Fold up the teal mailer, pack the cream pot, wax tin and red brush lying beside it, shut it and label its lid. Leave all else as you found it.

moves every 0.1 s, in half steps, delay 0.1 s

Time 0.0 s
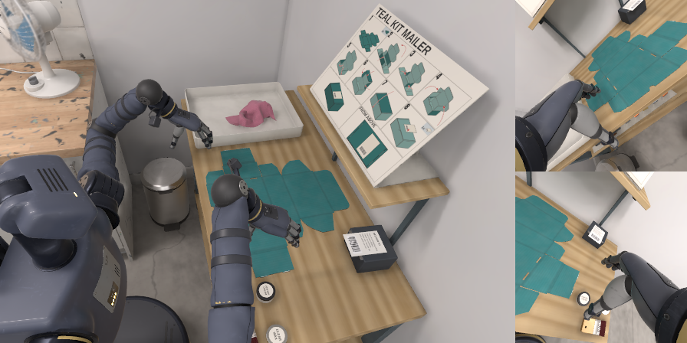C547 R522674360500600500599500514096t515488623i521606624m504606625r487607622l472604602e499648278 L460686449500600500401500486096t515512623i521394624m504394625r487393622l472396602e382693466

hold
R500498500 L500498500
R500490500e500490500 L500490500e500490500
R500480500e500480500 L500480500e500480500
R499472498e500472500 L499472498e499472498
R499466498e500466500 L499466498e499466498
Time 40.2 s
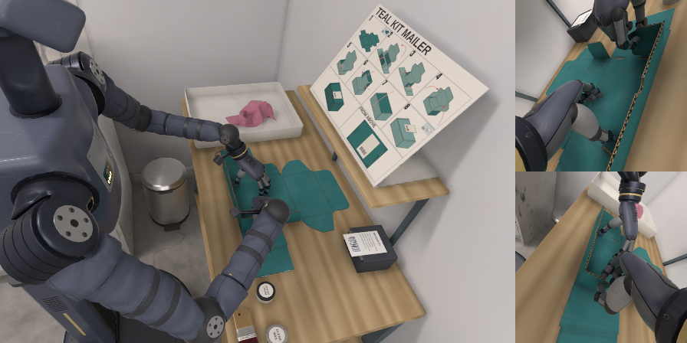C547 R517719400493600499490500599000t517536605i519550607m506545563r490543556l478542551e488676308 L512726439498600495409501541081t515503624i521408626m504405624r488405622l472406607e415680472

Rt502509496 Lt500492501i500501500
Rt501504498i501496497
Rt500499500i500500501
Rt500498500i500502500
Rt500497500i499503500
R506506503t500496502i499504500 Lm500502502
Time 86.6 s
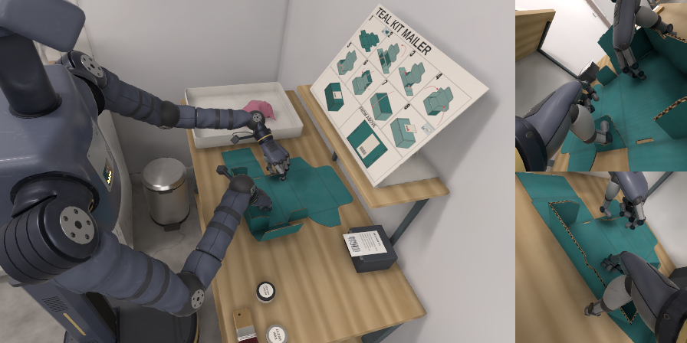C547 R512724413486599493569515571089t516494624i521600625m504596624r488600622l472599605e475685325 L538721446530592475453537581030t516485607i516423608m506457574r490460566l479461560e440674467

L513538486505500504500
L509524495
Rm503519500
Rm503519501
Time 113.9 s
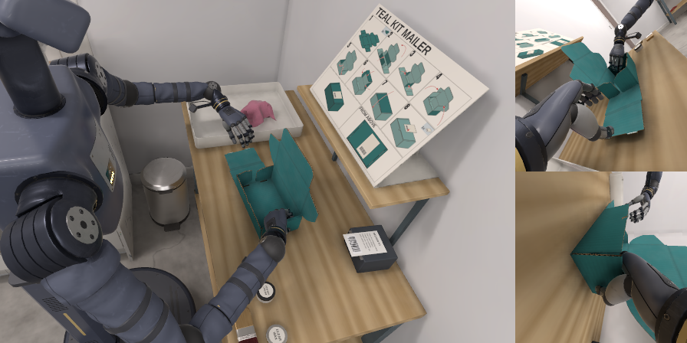C547 R541722397561571536459490591003t511537622i522555624m503555625r488556621l473557609e478681295 L500706479539586467451550572060t515491624i521416625m504416625r487415622l472413609e399668488

R500500500
R499498498 L496498497
R499496498 L494494497
R497496499i498480489m502485492
R497498499 L497498499
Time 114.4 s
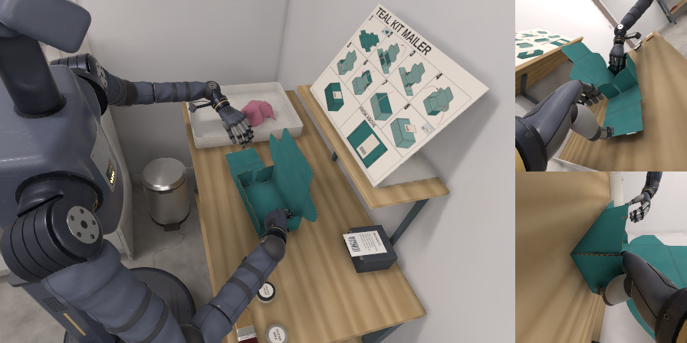C547 R541721397561571536459490591003t511537622i522555624m503555625r488556621l473557609e478680295 L499706479539586467451550572060t515491624i521416625m504416625r487415622l472413609e398667488

hold
Ri500481490m503484491l500499500
hold
R501500497505500502500t509537479m501486492l499499500 L507518505497502499500
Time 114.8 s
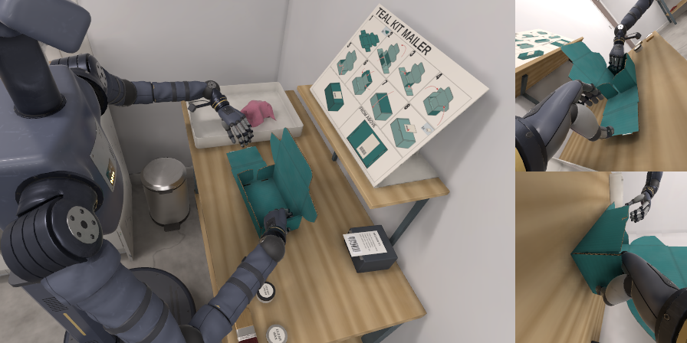C547 R541721397561571536459490591003t511537622i520555623m504555625r488556621l473557609e478681295 L499706479539586467451550572060t515491624i521416625m504416625r487415622l472413609e398667488

R502500495514500506500m496490496 L525550516496506497500
R503502494514500506500i498481490m497489495l499498499 L530570513493508495500
R503502496508500502500m501486493l500497499 L518570504493504495500
Rt508535481i498482490l500498500 L509550486494502497500
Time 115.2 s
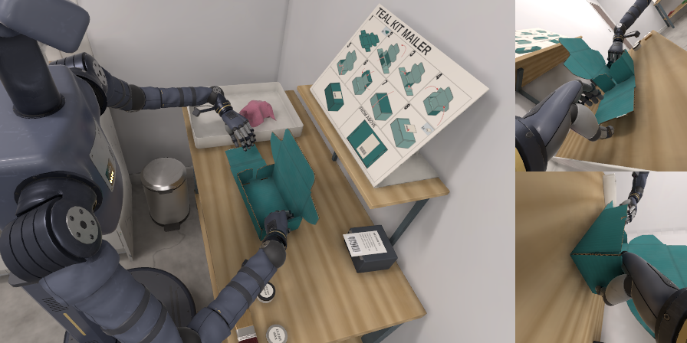C547 R542721396559570541459482590003t511537622i521555623m504555625r488556621l473557609e477681294 L503716481540583462455554571060t515491624i521416625m504416625r487415622l472413609e410672483

L512518467
R499500503497502499500t508538479i497480489m497489494 L513490461506500503500
R501506506489504497500i495479488l499496499 L509468470517498507500e474484519
R503510510483504493500 L507450480517498507500
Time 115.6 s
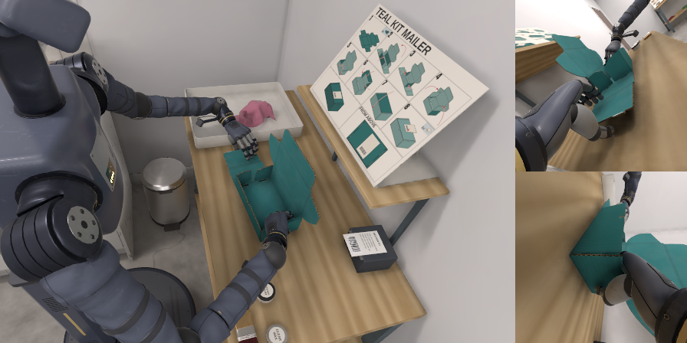C547 R542722397560570539460484590003t512537622i523554623m506555625r488557621l473557610e478681294 L506719475539584463455553572060t515491624i521416625m504416625r487415622l472413609e409673482

R502512512482504492500i497480489m500486492l500497499 L505442479506500503500
R501518511482504492500 L509438470
R502528508482502492500 L515434460498500501500
R502534504485502492500t510539477i498481490m504485491r500498500l501499500 L522434443t500498500
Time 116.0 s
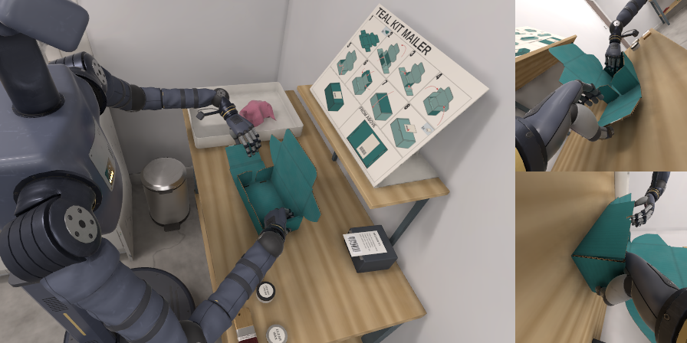C547 R542723398565571528462498592003t510536622i522554623m501554624r488555621l472555609e479681299 L507706470537587468454548575061t515492624i521416625m504416625r487415622l472413609e406669486

Rt510539478i498485493m504489495r500497499l500499500 L529434428502500504500
L532446428505500504500t501498500
R504532498r501496498 L530466438504500503500
L525482446501500502500e521498500
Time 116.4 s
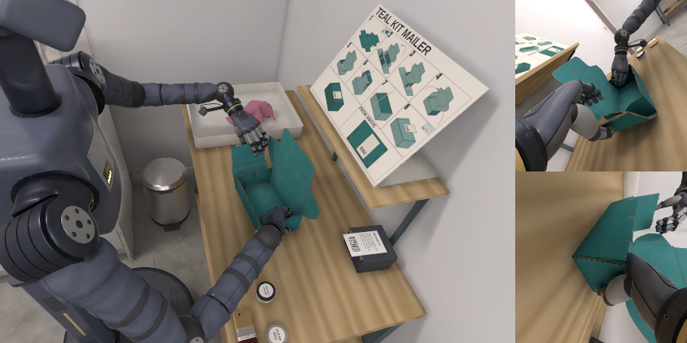C547 R542723398566571524463503593003t509536622i517554622m504555625r487555621l472555609e479681300 L512693455535588470453545576061t514491624i521416625m504416625r487415622l472413609e409668487

L524486451501500502500
L527494440t501498500
L537504417
L538516414
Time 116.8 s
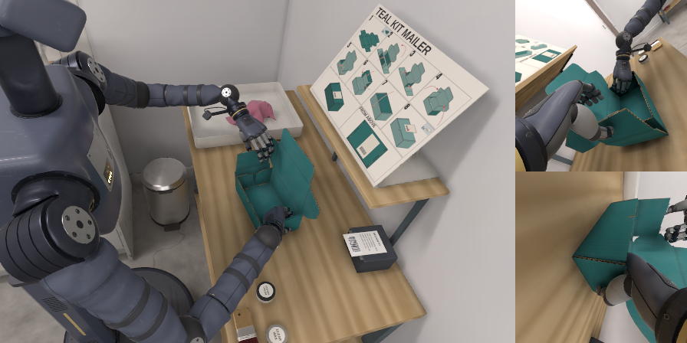C547 R542723399566571524463503593003t509536622i517554622m505555625r488555621l472555609e479681300 L516691442535589471452544576060t515491624i521416625m504416625r487415622l472413609e416669485

L530528434495500498500t501498501
L520528462494500497500
L510518485t502496500
L506508499
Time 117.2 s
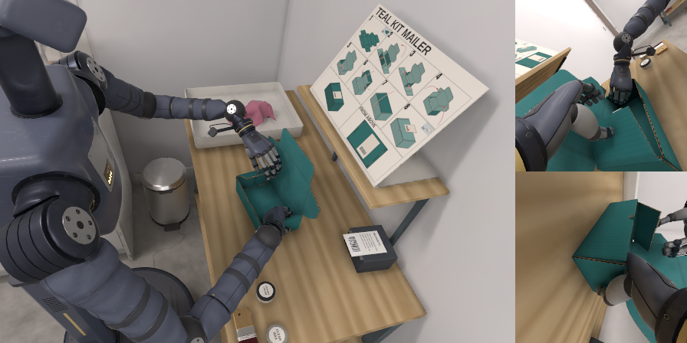C547 R542723399566571524463503593003t509536622i517554622m505555625r488555621l472555609e479681300 L521695430536588469453546575061t514492625i521416625m504416625r487415622l472413609e419673480

Lt502496500
hold
Lt502497500
L493492517t501495500i500508500m500505500r500505500l500506500
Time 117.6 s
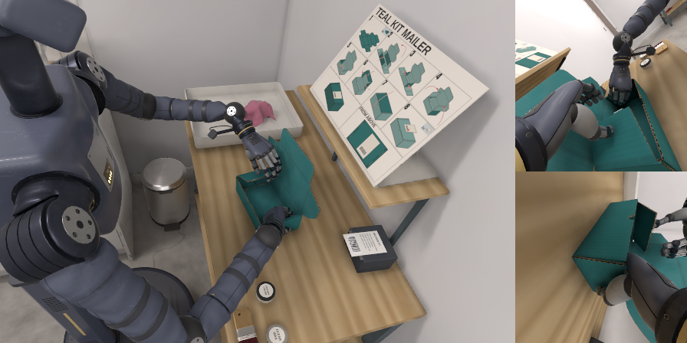C547 R542723399566571524463503593003t509536622i517554622m505555625r488555621l472555609e479681300 L521695430536588469453546575059t515490625i521416625m504416625r487415622l472413609e419673480

L473472546501500502500t500495500i500510500
L456458567504502503500t500496500i500505500m500505500r500505500l500505500
L451452574504502503500t500496500i500503500m500505500r500505500l500505500
L454464579501504502500t500497500i500503500m500501500r500508500l500507500
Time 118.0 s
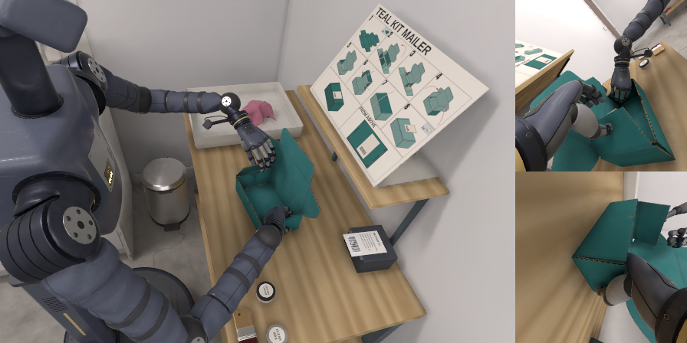C547 R542723399566571524463503593003t509536622i517554622m505555625r488555621l472555609e479681300 L514688439535589470453544577048t515485625i521424626m504421625r487421622l472419609e410667488

L462492591499510503500t500492499i500506499m500502499r500503500l500503500
L467514599498514501500t501491498i500506499m500503499
L468524601498514501500t501491498m500504499r500499500
L469534598498512501500t500503501i500496501m500501501
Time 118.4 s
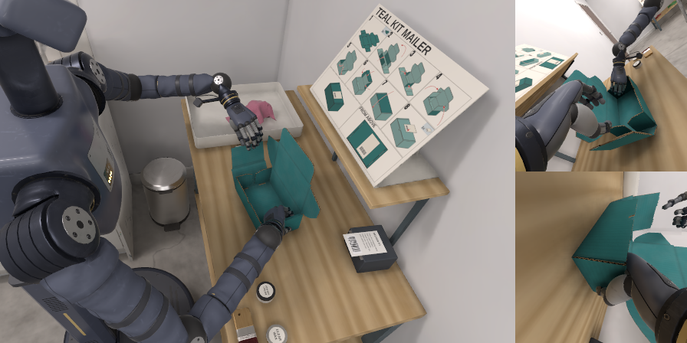C547 R542723399566571524463503593003t509536622i517554622m505555625r488555621l472555609e479681300 L504686458533589467459545580034t516476623i521430625m504425624r487425622l472424609e403662492

L470542596498508501500
L469554587498504501500e491494505
L473568573498502501500i500499500
L484572547
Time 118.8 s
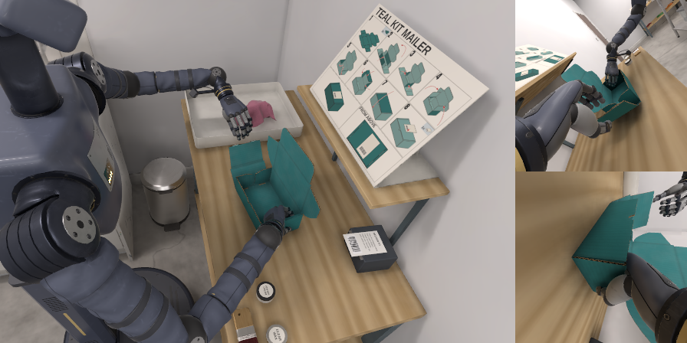C547 R542723399566571524463503593003t509536622i517554622m505555625r488555621l472555609e479681300 L496695477532588464463546581040t515480625i521426626m504425626r487425622l472424609e402662492

L500570513498500501500
L515546478
L529510448
L537482433500500500500
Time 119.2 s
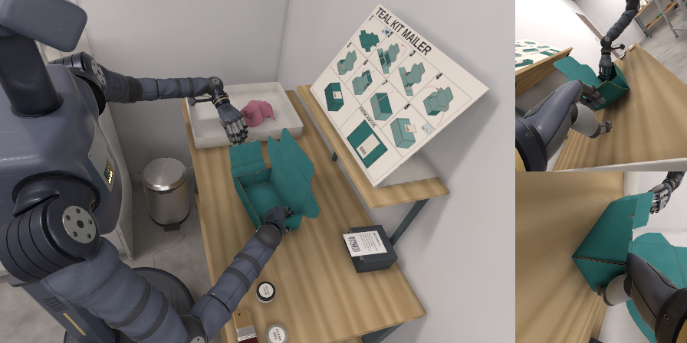C547 R542723399566571524463503593003t509536622i517554622m505555625r488555621l472555609e479681300 L496706478532587463463547580040t515481625i521426626m504425626r487425622l472424609e404666489

L536470428495500498500
L536474428492500498500e510512490
L536484428491500496500e514514488
L536496431494500497500
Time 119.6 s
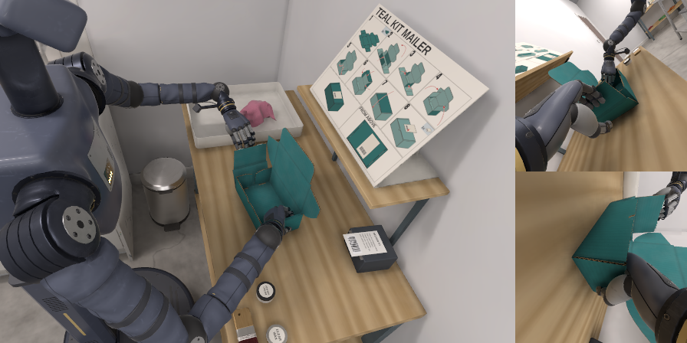C547 R542723399566571524463503593003t509536622i517554622m505555625r488555621l472555609e479681300 L503700462533586460464550579040t515481625i521426626m504426625r487425622l472424609e406669486

L533506435
L531514440
L530520445501500502500
L526524455504500503500
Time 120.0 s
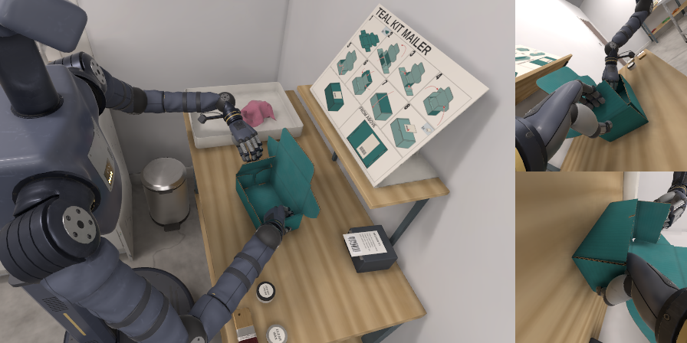C547 R542723399566571524463503593003t509536622i517554622m505555625r488555621l472555609e479681300 L509701448534584459465552578040t515481625i521426625m504426626r487425622l472424609e411673482

L520528466506500503500
L518534479512498501500
L519540497519494497500i500497500
L519540506522490490500
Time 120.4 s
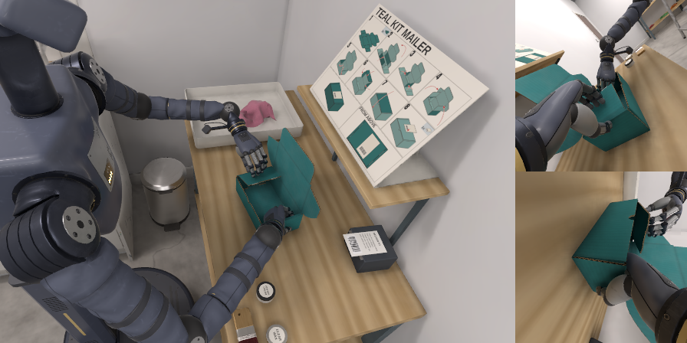C547 R542723399566571524463503593003t509536622i517554622m505555625r488555621l472555609e479681300 L513707442534587465464546581041t515482625i521426625m504425626r487425622l472424609e413675480

L519536506524488485500i500499500
L518530504526488481500
L517526502529488478500i500501500
L517522502526490481500i500502500
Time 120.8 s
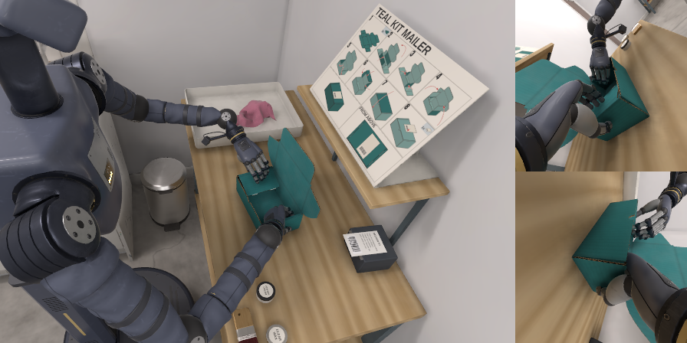C547 R542723399566571524463503593003t509536622i517554622m505555625r488555621l472555609e479681300 L516714444546587485461535585042t515481625i521423625m504425626r487425622l472424609e409676479

L513518502522494486500i500503500
L511514503519494490500i500504500
L510514502518494491500
L512514501519496490500i500504500
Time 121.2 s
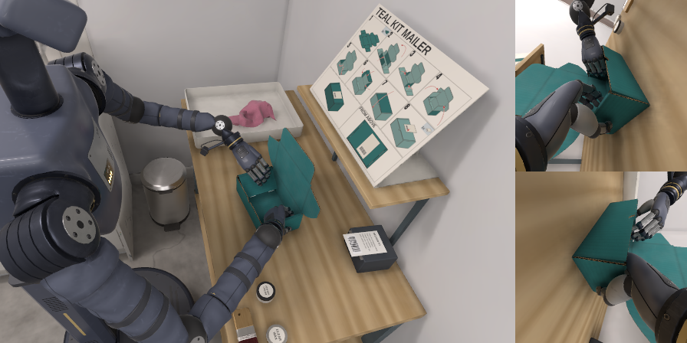C547 R542723399566571524463503593003t509536622i517554622m505555625r488555621l472555609e479681300 L518716444556583501460525588041t515481625i521424625m504425626r487425622l472424609e407677478

L512516501527496488500
L512516501534496486500
L511516499535496486500
L509512500528496489500
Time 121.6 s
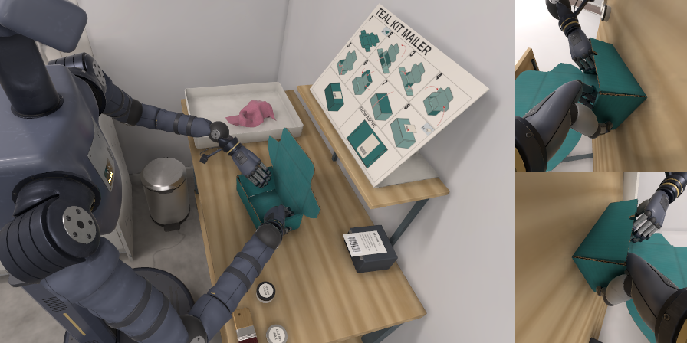C547 R542723399566571524463503593003t509536622i517554622m505555625r488555621l472555609e479681300 L520718444562576517460513591041t515481625i521426626m504425626r487425622l472424609e406678476

hold
L504504503
hold
hold
L505506502506500503500t500494500m500505500r500506500l500505500
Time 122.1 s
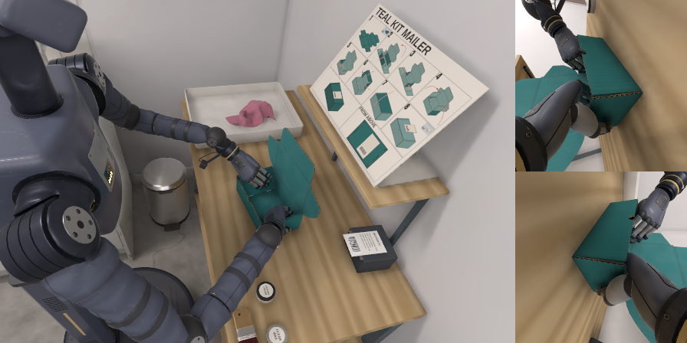C547 R542723399566571524463503593003t509536622i517554622m505555625r488555621l472555609e479681300 L520719445565571527458504591040t515481625i521426626m504425626r487425622l472424609e405681474

L505508502510500506500i500501500
L504506503509500504500t500495500m500506500r500506500l500505500
L503506505506500503500t500500499m500506500r500506500l500505500
L501506506m500506500r500506500l500505500
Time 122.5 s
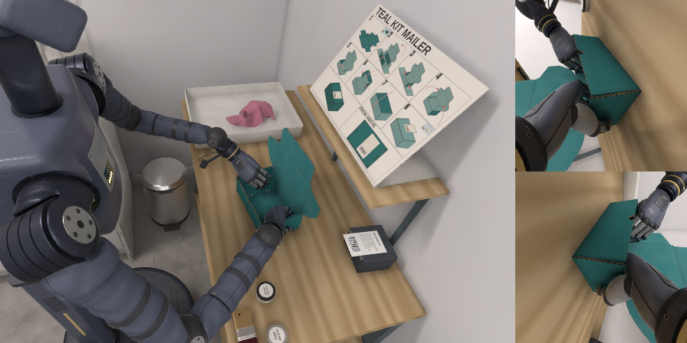C547 R542723399566571524463503593003t509536622i517554622m505555625r488555621l472555609e479681300 L520719445564571531458497591034t515478625i521426626m504432626r487432622l472429609e406681473

L502504508m500506500r500506500l500505500
L502504508t500490499i500506499m500503499r500501500l500502500
L502502508t502472492i500515496m501507496
L501502511497500499500t504459483i499523493m501512494
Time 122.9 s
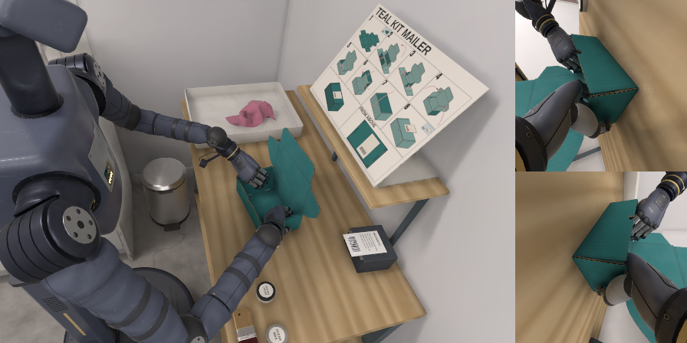C547 R542723399566571524463503593003t509536622i517554622m505555625r488555621l472555609e479682300 L520719446563571532459496591031t515476624i521427626m504434626r487438622l472434609e406681473

L502500508492500498500
L502500504488500495500t504470487m500512496r500501500l500501500
L502500504488500495500t503476490i500515496r500503500l500503500
L502502504489500497500t504476490
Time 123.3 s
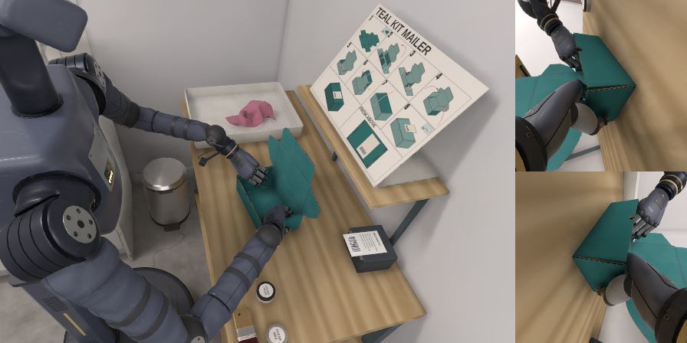C547 R542723399566571524463503593003t509536622i517554622m505555625r488555621l472555609e479681300 L519719448565571528459503591013t515464622i520435624m504437624r487437622l473434609e404679476

L504502503491500496500t505472486i500514495m501512495
Lt505469484i500514495m501512495
L504502498t506470483r501504498
Lt506467482i499514495m500515494r501508497l500503500
